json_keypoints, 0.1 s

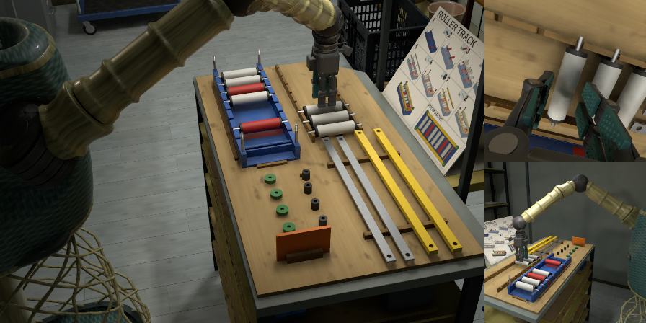R 863 -57 74, -1 0 -100, -27 -96 0, 42. Base. Camera 11 -1339 989, 33 73 -60, 89 -45 -5
{"arm": {"points": [863.6, -57.1, 194.4, 871.2, -27.4, 74.3, 854.8, -86.8, 74.4]}, "base": [0.0, 0.0, 0.000]}

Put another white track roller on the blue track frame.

{"arm": {"points": [863.5, -55.6, 174.3, 870.9, -26.2, 54.2, 854.5, -85.6, 54.4]}}
